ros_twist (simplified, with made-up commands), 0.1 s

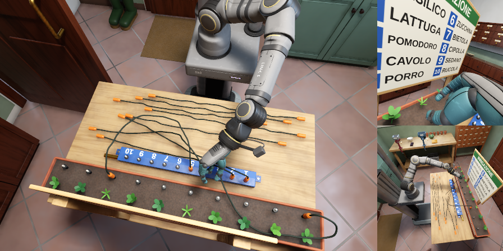R 635 82 211, 55 8 -83, 43 -88 20, 12, tips 13 22 105, 13 57 106, 6 36 62. Base. Camera 780 77 892, -40 -12 -91, -20 98 -4

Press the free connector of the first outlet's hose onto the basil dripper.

twist: {linear: {x: -0.083, y: -0.215, z: 0.002}, angular: {x: -0.36, y: 0.38, z: 0.28}}
gripper: {position: 0.012}
thumb: {thumb_x: 0.000, thumb_y: 0.000, thumb_z: 0.000}
index: {index_x: 0.000, index_y: 0.000, index_z: 0.000}
middle: {middle_x: 0.000, middle_y: 0.000, middle_z: 0.000}
cmd_vel: {linear: {x: 0.000, y: 0.000}, angular: {z: 0.00}}
